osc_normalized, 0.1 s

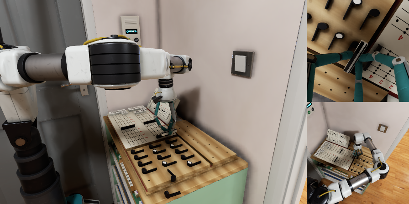R 584 -193 853, 1 -2 -100, -5 100 -2, 7, tips 0 -16 199, 5 5 197, -5 5 197. Base. Camera 280 -841 1249, 33 88 -34, 93 -37 -5

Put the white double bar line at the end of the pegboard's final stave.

[-0.137, 0.036, -0.001, -0.008, 0.003, -0.001, 1.00, 0.000, 0.000, 0.000, 0.007, -0.006, 0.003, 0.000, 0.000, 0.000, 0.000, 0.000, 0.000]
